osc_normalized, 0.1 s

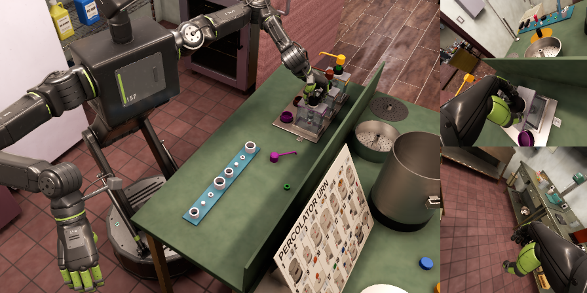R 541 -396 265, 1 0 -100, 93 -37 1, 50, tips 15 14 124, 21 79 125, 4 80 125, -12 80 122, -27 82 109. L 378 537 152, 0 1 -100, -37 -93 -1, 36, tips 15 -19 125, 24 -70 126, 6 -71 126, -10 -40 66, -21 -39 59. Base. Camera 1016 -423 1066, -54 43 -73, 63 78 -1

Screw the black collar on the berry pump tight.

[0.000, 0.000, 0.000, 0.000, 0.000, 0.000, -0.05, 0.000, 0.000, 0.000, 0.000, 0.000, 0.000, 0.000, 0.000, 0.000, 0.000, 0.000, 0.000, 0.000, 0.000, 0.000, 0.000, 0.000, 0.000, 0.000, 0.000, 0.000, 0.60, 0.006, -0.064, -0.019, -0.003, 0.028, -0.006, 0.000, 0.029, -0.009, 0.000, 0.000, -0.009, 0.003, 0.000, -0.010, 0.000, 0.000, 0.000]
